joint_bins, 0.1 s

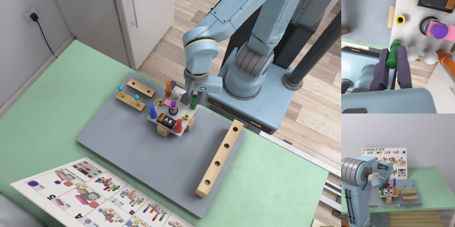R joints 7 -8 -17 131 1 53 108, 363 -101 142, 28 12 -95, 39 -92 0, 13. Torso joints 352. Camera 713 26 852, -35 -20 -91, -51 86 1

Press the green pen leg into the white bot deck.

128 128 127 128 129 129 126 83 128
